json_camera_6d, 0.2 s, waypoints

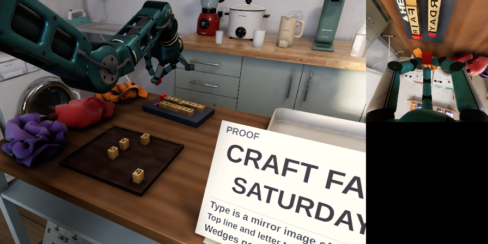R -93 -157 875, -38 53 76, -84 15 -52, 18, tips 0 -20 153, 17 10 153, -10 6 149. Base. Camera 406, 2 -88 -47
{"arm": {"position": [-0.093, -0.157, 0.875], "rotation": [0.387, 0.835, -0.391, -0.842, 0.147, -0.519], "gripper": 0.018, "thumb": [0.000, -0.020, 0.153], "index": [0.017, 0.010, 0.153], "middle": [-0.010, 0.006, 0.149]}, "base": [0.000, 0.000, 0.000]}

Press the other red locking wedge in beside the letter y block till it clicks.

{"arm": {"position": [-0.093, -0.131, 0.890], "rotation": [0.385, 0.836, -0.391, -0.843, 0.146, -0.517], "gripper": 0.003, "thumb": [0.000, -0.014, 0.151], "index": [0.009, 0.005, 0.150], "middle": [-0.011, 0.005, 0.149]}, "base": [0.000, 0.000, 0.000]}
